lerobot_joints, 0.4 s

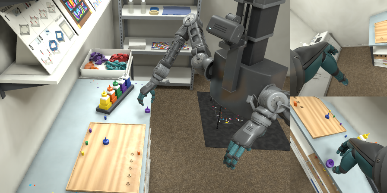R joints 49 134 -94 143 27 -19 70, 245 -489 70, 0 -1 -100, 98 -22 1, 50, tips 15 14 124, 24 79 125, 6 79 126, -10 40 66. L joints 83 79 -48 123 82 -93 41, 451 339 378, 1 0 -100, -100 0 -1, 96, tips 15 12 123, 21 -106 124, 4 -106 125, -13 -107 122. Torso joints 504. Base. Camera 1149 761 1103, -49 -69 -54, -81 58 0
{"right_j1.pos": 48.9, "right_j2.pos": 133.8, "right_j3.pos": -94.1, "right_j4.pos": 142.8, "right_j5.pos": 27.3, "right_j6.pos": -19.5, "right_j7.pos": 69.6, "right_grip.pos": 52, "right_thumb_x.pos": 14.6, "right_thumb_y.pos": 14.2, "right_thumb_z.pos": 124.1, "right_index_x.pos": 23.9, "right_index_y.pos": 79.2, "right_index_z.pos": 125.0, "right_middle_x.pos": 6.0, "right_middle_y.pos": 79.2, "right_middle_z.pos": 125.5, "right_ring_x.pos": -9.9, "right_ring_y.pos": 40.2, "right_ring_z.pos": 65.5, "left_j1.pos": 83.0, "left_j2.pos": 78.6, "left_j3.pos": -47.7, "left_j4.pos": 123.0, "left_j5.pos": 82.5, "left_j6.pos": -93.1, "left_j7.pos": 41.2, "left_grip.pos": 100, "left_thumb_x.pos": 15.0, "left_thumb_y.pos": 12.0, "left_thumb_z.pos": 123.1, "left_index_x.pos": 21.1, "left_index_y.pos": -105.7, "left_index_z.pos": 124.2, "left_middle_x.pos": 4.0, "left_middle_y.pos": -106.2, "left_middle_z.pos": 125.3, "left_ring_x.pos": -12.6, "left_ring_y.pos": -106.9, "left_ring_z.pos": 121.5, "t1.pos": 504.2, "forward.pos": 0.0, "left.pos": 0.0, "turn_left.pos": 0.0}

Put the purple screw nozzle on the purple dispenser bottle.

{"right_j1.pos": 49.2, "right_j2.pos": 133.3, "right_j3.pos": -94.8, "right_j4.pos": 142.5, "right_j5.pos": 26.6, "right_j6.pos": -19.5, "right_j7.pos": 69.5, "right_grip.pos": 52, "right_thumb_x.pos": 14.1, "right_thumb_y.pos": 14.0, "right_thumb_z.pos": 124.1, "right_index_x.pos": 24.4, "right_index_y.pos": 80.1, "right_index_z.pos": 124.8, "right_middle_x.pos": 5.9, "right_middle_y.pos": 79.9, "right_middle_z.pos": 125.1, "right_ring_x.pos": -9.9, "right_ring_y.pos": 40.6, "right_ring_z.pos": 65.0, "left_j1.pos": 83.0, "left_j2.pos": 78.6, "left_j3.pos": -47.7, "left_j4.pos": 123.0, "left_j5.pos": 82.5, "left_j6.pos": -93.1, "left_j7.pos": 41.2, "left_grip.pos": 100, "left_thumb_x.pos": 15.0, "left_thumb_y.pos": 12.0, "left_thumb_z.pos": 123.1, "left_index_x.pos": 21.1, "left_index_y.pos": -105.6, "left_index_z.pos": 124.2, "left_middle_x.pos": 4.0, "left_middle_y.pos": -106.2, "left_middle_z.pos": 125.3, "left_ring_x.pos": -12.6, "left_ring_y.pos": -106.9, "left_ring_z.pos": 121.5, "t1.pos": 504.2, "forward.pos": 0.1, "left.pos": -0.1, "turn_left.pos": 0.0}
